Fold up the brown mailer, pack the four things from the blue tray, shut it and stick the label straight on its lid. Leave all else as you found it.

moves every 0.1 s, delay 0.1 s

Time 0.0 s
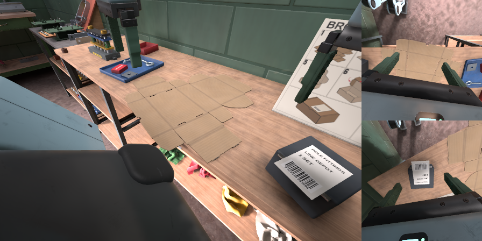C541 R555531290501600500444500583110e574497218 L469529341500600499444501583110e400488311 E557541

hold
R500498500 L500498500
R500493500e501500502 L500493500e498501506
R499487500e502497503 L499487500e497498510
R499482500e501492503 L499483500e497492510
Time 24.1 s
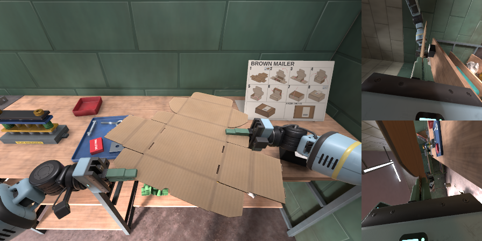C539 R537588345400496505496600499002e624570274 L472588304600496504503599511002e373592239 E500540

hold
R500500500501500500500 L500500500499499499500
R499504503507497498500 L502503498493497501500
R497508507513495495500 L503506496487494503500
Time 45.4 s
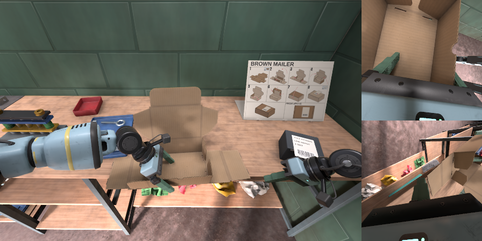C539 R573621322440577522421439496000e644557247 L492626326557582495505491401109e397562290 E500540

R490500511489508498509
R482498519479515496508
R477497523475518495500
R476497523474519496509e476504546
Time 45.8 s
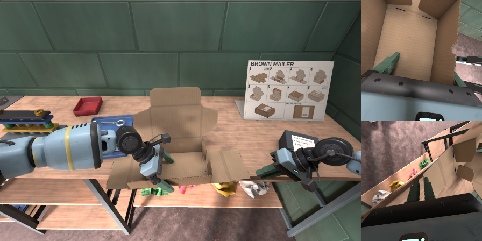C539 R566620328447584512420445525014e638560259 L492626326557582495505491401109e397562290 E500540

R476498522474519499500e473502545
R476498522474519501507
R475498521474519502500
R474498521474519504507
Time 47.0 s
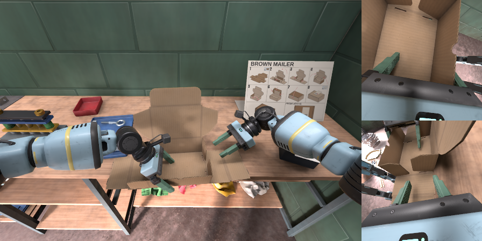C539 R531617355414546479485517598056e598573293 L492626326557582495505491401109e397562290 E500540

R486502513489511510500
hold
R501501502
hold
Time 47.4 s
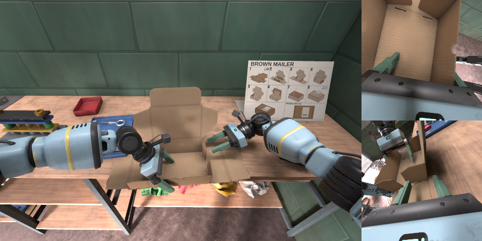C539 R528617356410539482491522597056e594576294 L492626326557582495505491401109e397562290 E500540

R497502502499500501497
R484501500498501505500
R471501499497502510488
R470502500498502510500
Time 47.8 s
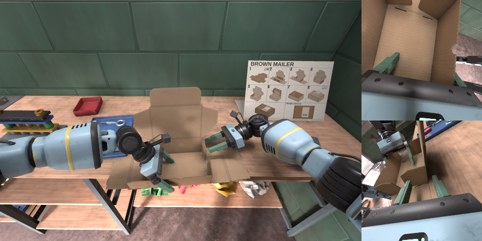C539 R522617356407532482490524597042e591579293 L492626326557582495505491401109e397562290 E500540

R477502503499502508480
R487502506
R494503507500500502480
R497503507500500500500
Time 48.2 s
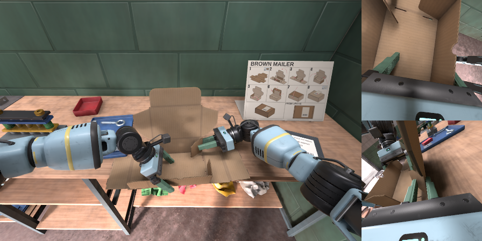C539 R516618358404525485491524597008e584581294 L492626326557582495505491401109e397562290 E500540

R498502504
R498502503500500500495
hold
hold
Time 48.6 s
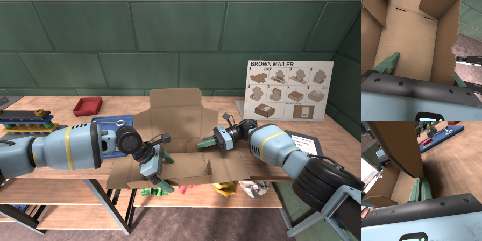C539 R516618358405525483489524596004e581580296 L492626326558582495505491401109e397562290 E500540

R498502502501501500500
R498502501507501500500
R499501499514501501500 L501507499
R499501497518501501500 L501500499
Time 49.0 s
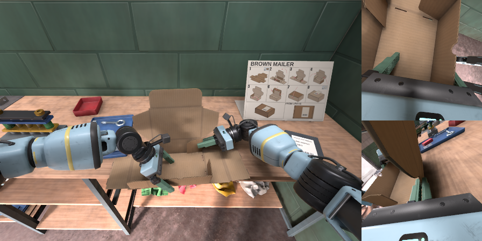C539 R515618357404525485488515598004e585582294 L492626326558582495505491401109e397562290 E500540

R500502497518502501500 L501492499
R504502495512503501500 L501490499
R509502493505504500500e525503488 L500491500
R512502491
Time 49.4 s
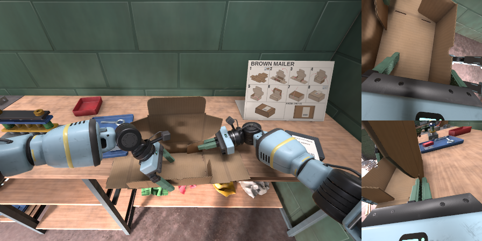C539 R517618354404526492491498600004e596584288 L492622325558581493505488401109e397561290 E500540

R513502491500503500500
R513502490500502500500
R513502491500502500500 L500501500
R509502494 L500507500e502499501
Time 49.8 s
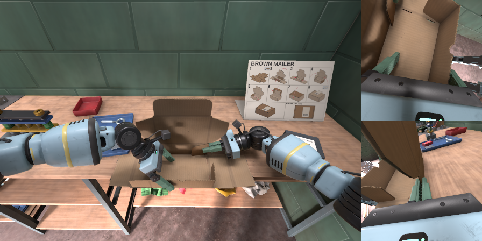C539 R522618351403526496495499600004e604584284 L492622325558581493505488401109e397561290 E500540

R504502497 L500512500e503502501
L500514501
L500515500
L500512500
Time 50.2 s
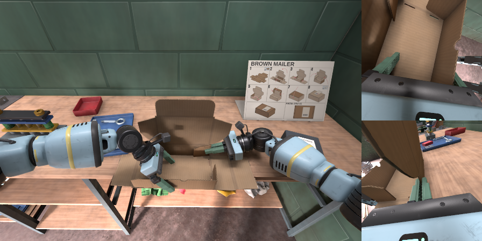C539 R523618351403525496496498600004e604585284 L493626326558581494505489401109e398562290 E500540

hold
hold
L500507500
L499504500497500501495
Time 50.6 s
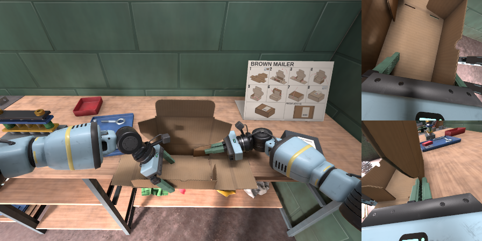C539 R523618351403525496496498600004e604584284 L492626326558581495504490401109e397562290 E500540

L496504502
R501502499 L493505502
L492508502
R501502499500499499516 L493512502
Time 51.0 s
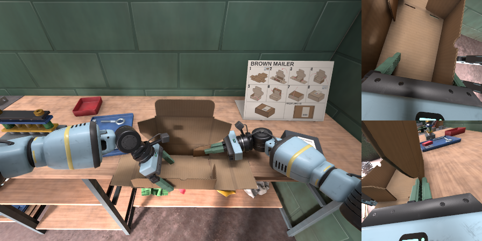C539 R522618351403525496496498600004e604584284 L491625326559581494503490401103e397562290 E500540

hold
hold
hold
R502500502499501499512
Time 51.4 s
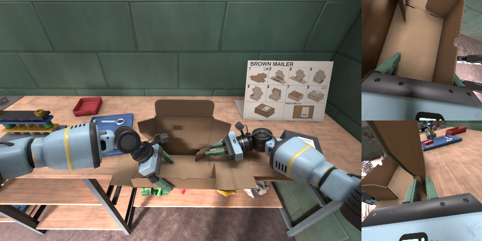C539 R523618350404526496495498600020e604584284 L491626326559581494503491400103e396563290 E500540

R513499501499503495500
R526497497498505491496
R534496486499504489500
R533497475499501489500
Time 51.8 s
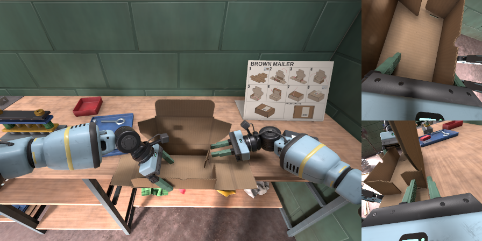C539 R532617348407537500500500600028e615579279 L491626326559581494503491400103e396563290 E500540

R520498481499500493500
hold
hold
hold
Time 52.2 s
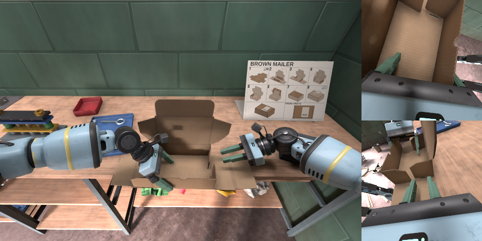C539 R538616342409542500500500600028e621576275 L491626326559581494503491400103e396563290 E500540

hold
hold
R506500495507493493496
R512500489513486485493
R516500487516483483500
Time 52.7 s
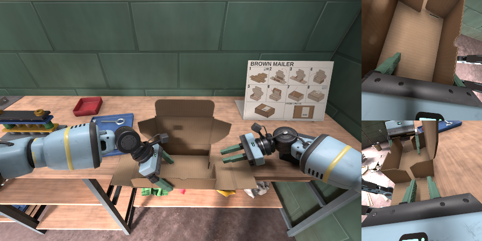C539 R540616340414551496490490599021e623573275 L491626326559581494503491400103e396563290 E500540

R516501487517483484496e510480499
R516502488518483485500
R517502488519483486497
R518502488519483487500
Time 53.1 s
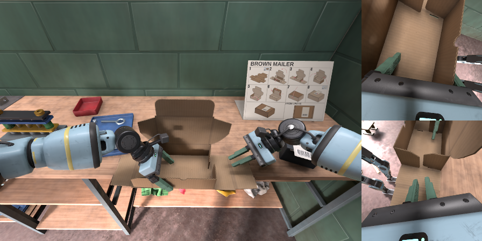C539 R547616335427569494465472589014e628566273 L491626326559581494503491400103e396563290 E500540

R518502489520483488496
R518503490521483490500
R519504490521483492500
R519505489521484493500
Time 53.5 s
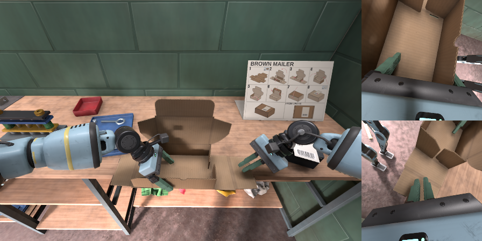C539 R555617329440580501439454565010e634562266 L491626326559581494503491400103e396563290 E500540

R519505489522484494496
R520505490523483496500
R520506490523483497495
R520506489523483499500
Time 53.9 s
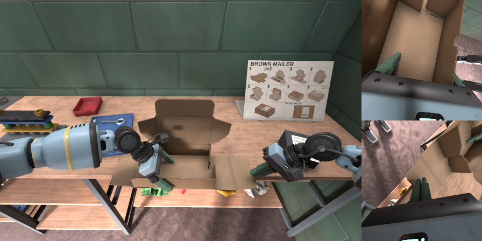C539 R565620324444581517423442525000e641559253 L491626326559581494502491400103e396563290 E500540

R518506490521484500500
R511504494513490500500
R503502499
hold
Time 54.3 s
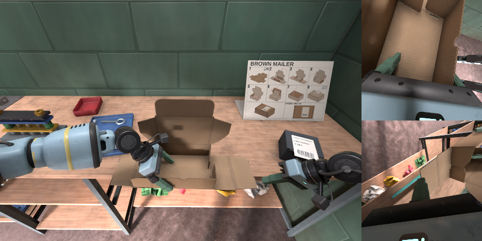C539 R571621321441577525421439501000e644557245 L491626326559581494502491400103e396563290 E500540

hold
R499500502500500500500
hold
R499512502
R499533502
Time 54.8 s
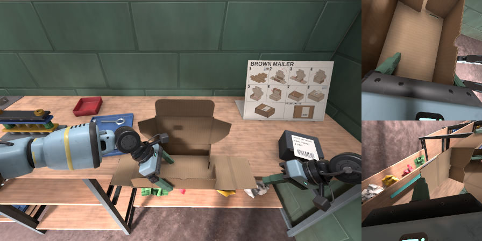C539 R571621321441576525421439500000e644558246 L491626326559581494502491400103e396563290 E500540

R493539502
R482526502e493512514
R478500503
R484471504500500498500
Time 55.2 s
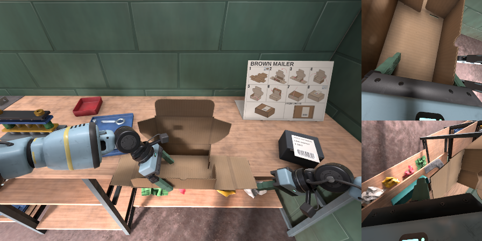C539 R566634321440576525421438500000e641562250 L491626326559581494502491400103e396563290 E500540

R486455504
R479453504500500498500 L495512501
R472464503499500499500
R463478503500499502500
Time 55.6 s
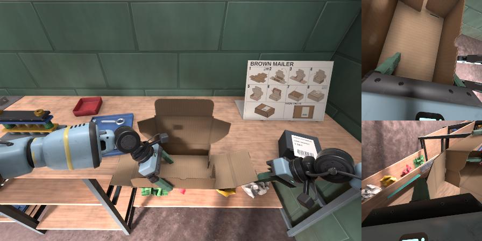C539 R559616322443578525419441500000e641558253 L491626326559581494503491400103e396563290 E500540

R468494514500499504500
R481507534500500505500e485511528
R496515550500500504500
R502517555
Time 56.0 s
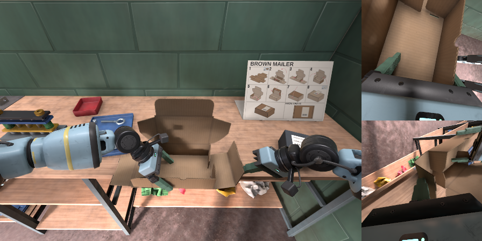C539 R550614330439575524422437500000e635562263 L491625326559581494503491400103e396562290 E500540

R506518543500500501500
R510520522
R505510507501501500510
R490492502501502499500
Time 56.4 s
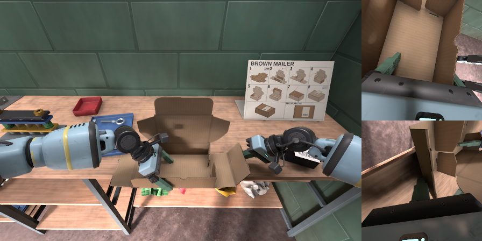C539 R553621344438574524423436500000e631567268 L491625326558581495503491400103e396562290 E500540

R479480503502503497527
R473479504504503497500
R471483505506504497524
R471488505507506495500
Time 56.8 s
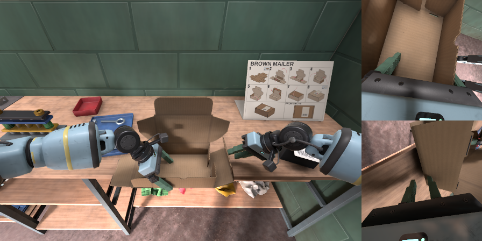C539 R544613344441575530421438500037e629564272 L491626327558581495504491400103e396562290 E500540

R471492506507506491510
R473493506507505488500
R475496505506505486500e477496525
R477500505505504484500e473496527
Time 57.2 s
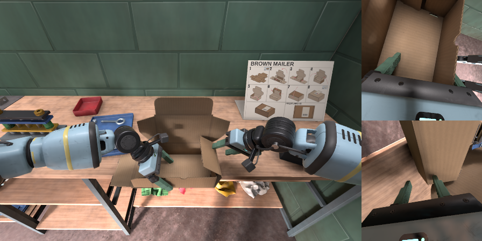C539 R533609345454578542414449500055e621563281 L491626327558581495504491400103e396562290 E500540

R480505504503502483494e471497527
R483511502501500484500
R489515502500500484497
R496516501499500484500
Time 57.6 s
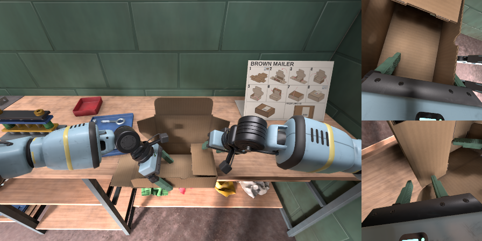C539 R525611346474584548404471500045e609562291 L491626327558581495504491400103e396562290 E500540

R500517501499500485500
R501520501499500486500
R502518501499500489500
R502511501499500494500
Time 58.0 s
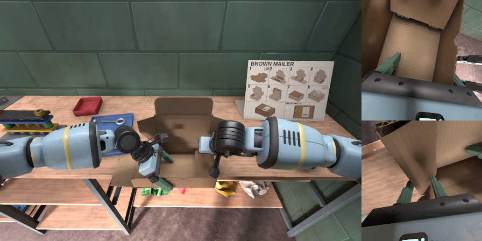C539 R524617346492588548400491500046e601563295 L491626327558581495504491400103e396562290 E500540

hold
hold
hold
R501511501499500496497
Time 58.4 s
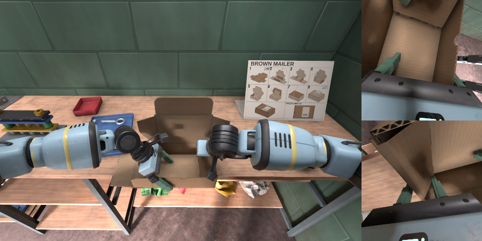C539 R525619346495588548400494500046e601563295 L491626327558581495504491400103e396562290 E500540

R502518501499500494500
R503515501499500495495
R504507502500500496479
R505498502500500496500
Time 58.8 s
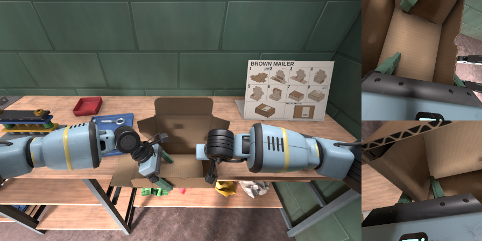C539 R525623345500588547400500500034e598564296 L491625326558581495504491400103e396562290 E500540

R510494502500500495479
R508495502
R505499501499501495500
hold
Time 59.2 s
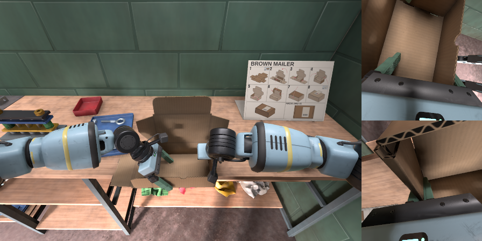C539 R527622345501588548400502499009e599563296 L491625327559581495503492400103e396562289 E500540

hold
R502500502499501497497
hold
R502501501
R502508501
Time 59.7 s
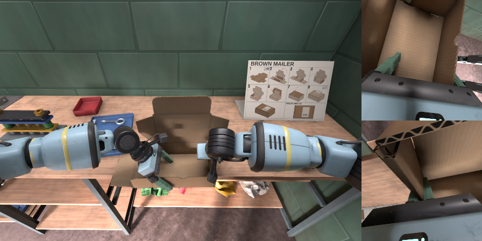C539 R527622345502588548400503499009e599563296 L491625327559581495503492400103e396562289 E500540

R502516501
R502521501
R502524501499502495500
R503525501
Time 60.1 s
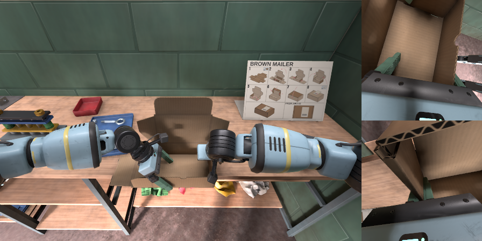C539 R527623347500588548400501498009e600564296 L491626328558581495504491400104e396563291 E500540

hold
hold
R502518501
R502509501
R502501501
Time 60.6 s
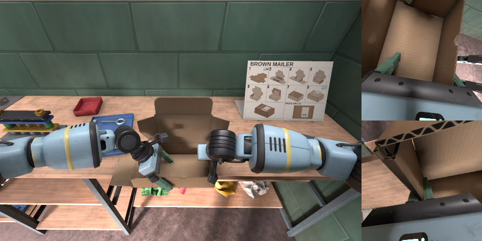C539 R527623346500588548400501498009e600564296 L491626327558581495504492400103e396562290 E500540

R501494501
R501493502 L496511499
R501495502
hold
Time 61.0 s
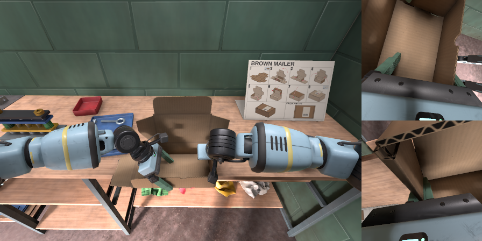C539 R527621345502588548400503499009e599563296 L491625326559581495503492400103e396562289 E500540

hold
R502508501
R502517501
R503523501
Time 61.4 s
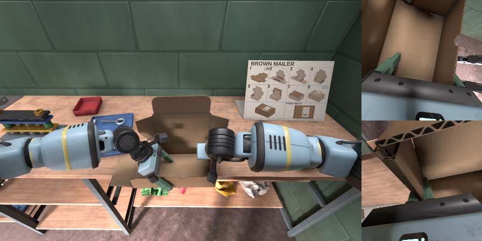C539 R527622346501588548400502498009e600564295 L491625327559581495504491400103e396562290 E500540

R502524501
R503525501
hold
hold
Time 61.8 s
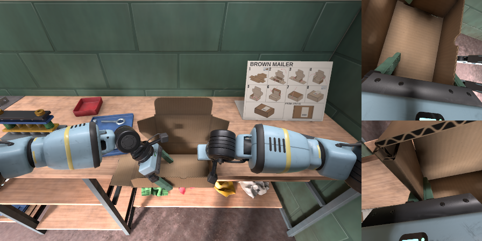C539 R527623346500588548400501498009e600564296 L491626327558581495504491400104e396563291 E500540

R503526501498502495504
hold
hold
R501516504
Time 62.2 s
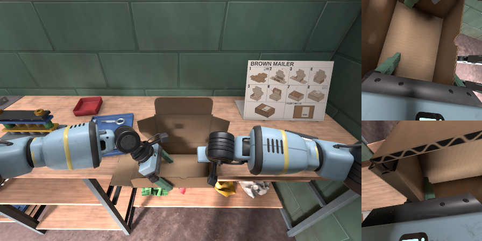C539 R527626345502589546400503499013e599565296 L491626327558581495504492400104e396562290 E500540

hold
R501517504501501497497
hold
hold
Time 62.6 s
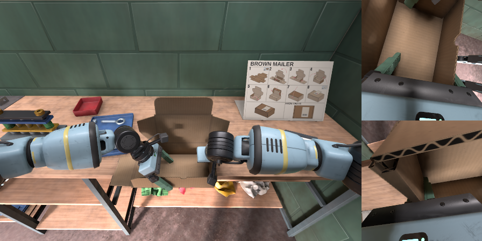C539 R527626345501589546400503498011e599565296 L491626327558581495504491400104e396562290 E500540

R502517504502502497497
hold
hold
R502516504 L492488501496501501506
R502514504501501497497 L487465503496503500494
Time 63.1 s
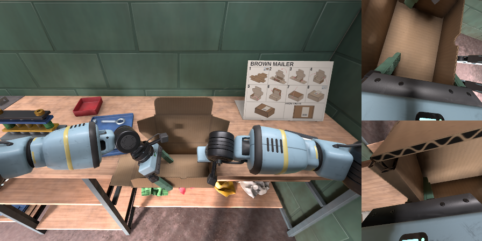C539 R527626345501589545400502499010e599565296 L489624326557582493503490401110e396561290 E500540

R501513503501501498500 L482450504500502495494e478478490
R501511503501500498500 L475455499504500491500
R501510502 L464469493505499488494
R500509502500499498500 L456485486504500486500
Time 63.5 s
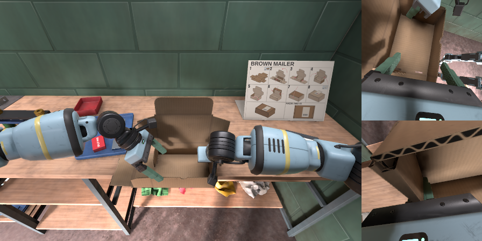C539 R527626345500589545400501499009e600565295 L479605325566575497501495400098e382555280 E500540

L454498478503502486494
L457507472503504486500
L462517470501505487494
L467524471499506488500
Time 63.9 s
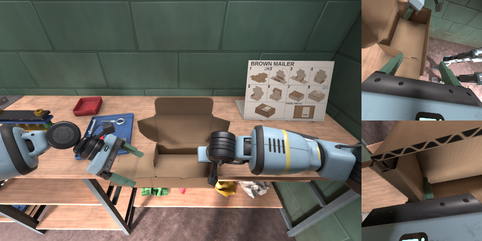C539 R527626345500589545400500499009e600565295 L462606315579562498497500400086e367560259 E500540

R501508502 L478528479499506490494
L489528487499504492500e498510490
L497519494499502496494
hold
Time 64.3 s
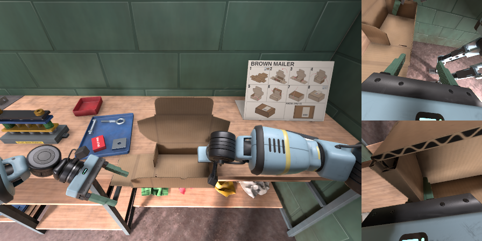C539 R527626345500589545400500499009e600565295 L454616306586550492491500400074e365564252 E500540

L500502501500500500494
hold
L500502501500500500494
hold
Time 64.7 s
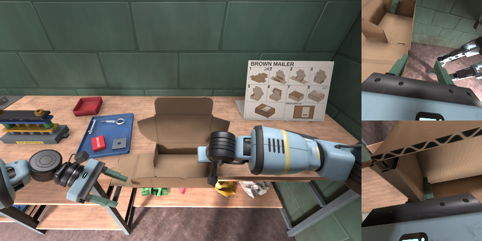C539 R527626345500589545400500499009e600565295 L454617306586550492491500400062e365564252 E500540

L500501501499500500494
hold
L500501502500500500494
hold
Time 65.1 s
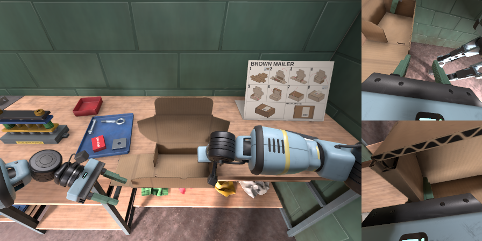C539 R527626345500589545400500499009e600565295 L454617306586550492491500400050e365564252 E500540

L500501501500500500494
hold
L500501501500500500494
hold
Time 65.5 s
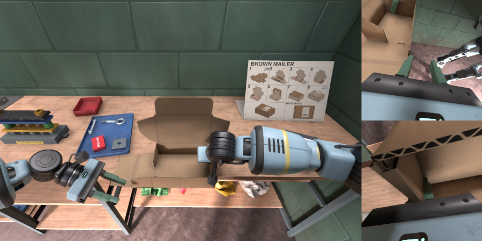C539 R527626345500589545400500499009e600565295 L454617306586550492491500400038e365564252 E500540

L500501501499500500494
hold
L500501501500500500494
hold
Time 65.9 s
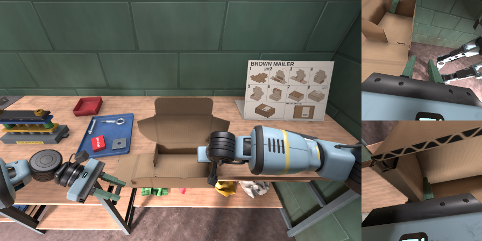C539 R527626345500589545400500499009e600565295 L454617306586550492491500400026e365564252 E500540

L500501501500500500494
hold
L500501501500500500494
hold
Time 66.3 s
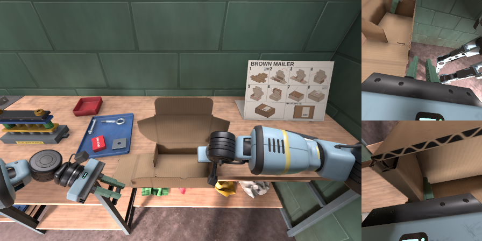C539 R527626345500589545400500499009e600565295 L454617306586550492491500400014e365564252 E500540

L500501501500500500495
hold
L500501501499500500497
hold
